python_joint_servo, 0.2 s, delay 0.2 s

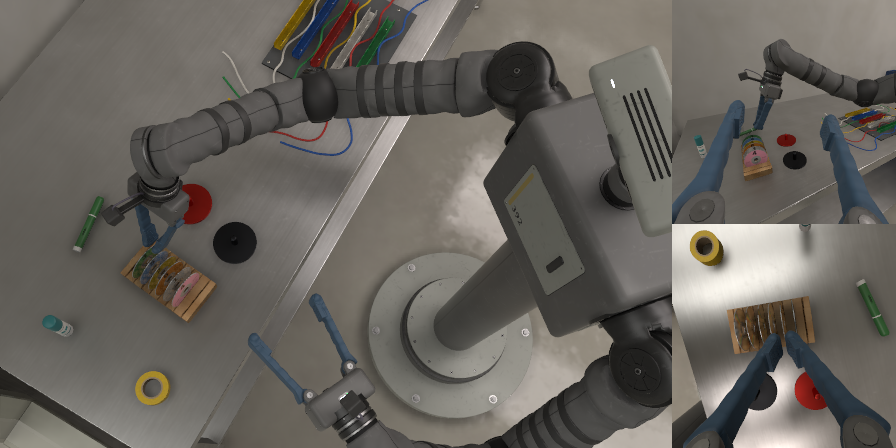R joints 62 28 -34 73 95 -119 -152, 709 -249 134, 30 21 -93, 59 -81 0, 5. L joints 28 15 -11 116 -115 74 -67, 529 4 298, 28 -96 2, -94 -28 -20, 100. Camera 560 186 1299, -15 -29 -94, -94 33 4
right.servo_j([1.074, 0.486, -0.590, 1.282, 1.651, -2.076, -2.650])
right.gripper.move(0.005)
left.servo_j([0.482, 0.266, -0.195, 2.024, -2.005, 1.290, -1.163])
left.gripper.move(0.100)

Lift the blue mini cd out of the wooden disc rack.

right.servo_j([1.035, 0.466, -0.584, 1.251, 1.587, -2.001, -2.722])
right.gripper.move(0.008)
